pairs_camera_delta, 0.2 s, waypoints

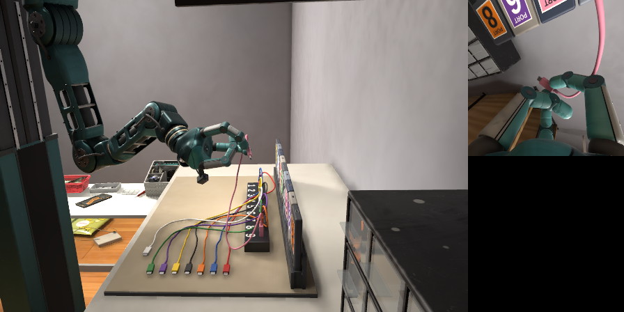R 29 -8 762, 94 9 -32, 21 -91 36, 24, tips 0 30 106, 13 8 139, -14 8 139. Base. Camera 436, -3 -96 -27

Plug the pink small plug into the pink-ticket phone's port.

position x=+18 y=-1 z=+7 rotation rx=+9.3 ry=-3.8 rz=+1.3 grip=-15 thumb thumb_x=+0 thumb_y=+0 thumb_z=+0 index index_x=-7 index_y=-4 index_z=-4 middle middle_x=+7 middle_y=-4 middle_z=-5 | base forward=+0 left=+0 turn_left=+0.0
